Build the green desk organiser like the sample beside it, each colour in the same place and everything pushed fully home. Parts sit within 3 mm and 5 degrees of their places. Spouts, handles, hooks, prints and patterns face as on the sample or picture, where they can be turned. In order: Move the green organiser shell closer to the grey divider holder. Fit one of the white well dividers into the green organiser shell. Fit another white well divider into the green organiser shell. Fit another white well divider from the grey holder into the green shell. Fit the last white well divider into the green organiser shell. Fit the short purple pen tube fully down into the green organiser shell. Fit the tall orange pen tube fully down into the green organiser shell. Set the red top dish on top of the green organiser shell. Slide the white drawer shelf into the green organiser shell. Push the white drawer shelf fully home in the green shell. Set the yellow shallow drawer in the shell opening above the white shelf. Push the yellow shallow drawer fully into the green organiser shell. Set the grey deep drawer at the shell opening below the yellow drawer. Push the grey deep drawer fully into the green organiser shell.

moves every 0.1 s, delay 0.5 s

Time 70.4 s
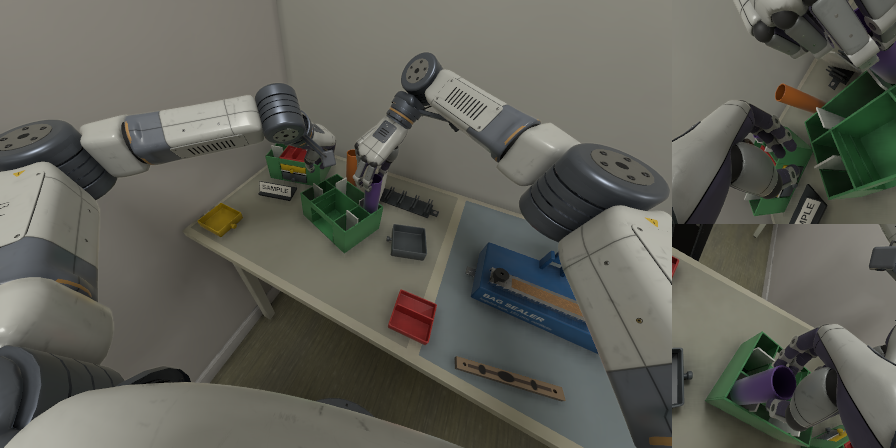C548 R517590366493599511425502434029t514522624i523568625m505565624r490543556l478542551e571549308 L483589381479594526433506426014t515468624i524439625m506439625r490460566l478461559e398549323 E514549

R501533502
R501537502
R502540502499500499500
R501534501t506520492i498483495m500494499
R500523500t502511496m500493498r500500499
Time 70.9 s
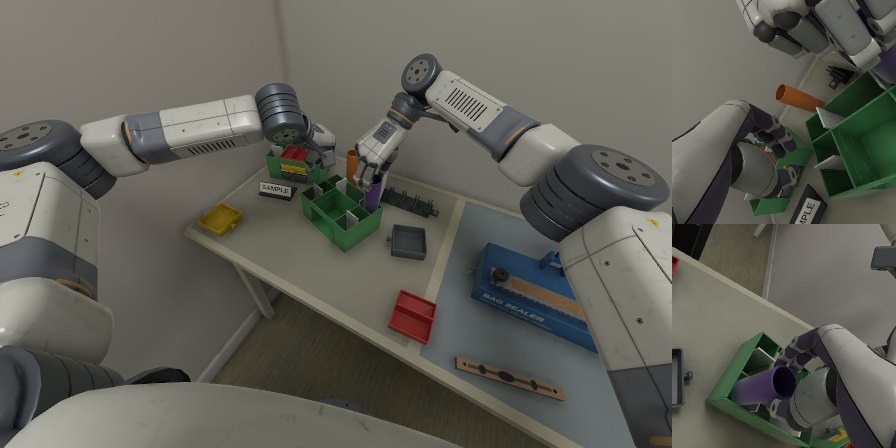C548 R517590366493599511425502434029t513523624i523568625m504565624r490543556l478542551e572549308 L483589381479594526433506426014t515468624i524439625m506439625r490460566l478461559e398549324 E514549

R500517499t499484509i502505504m501506506r500497510l501497509
R500500500t499487508i502505504m502505506
Rt499491506i502504503m501503504
Rt500501502i501501502m501498501
